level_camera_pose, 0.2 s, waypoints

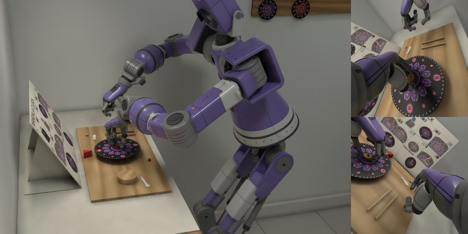R -239 835 1893, 0 100 0, -86 0 -51, 13, tips 17 27 106, 17 67 108, 6 44 74, -10 40 66. L -201 865 1693, 1 100 -1, 76 -2 -65, 25, tips 15 -26 124, 24 -67 126, 6 -66 125, -10 -43 56. Base. Camera 921, 1 40 92, 100 -3 0
R440709723500600500414500449013t500500500i500500500m500500500r500500500 L450716673501600499576498435025t500500500i500500500m500500500r500500500 B500500500

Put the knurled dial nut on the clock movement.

Rm500500501r500500501 L449716674500600500597500476025t501500500i500501500m500501500
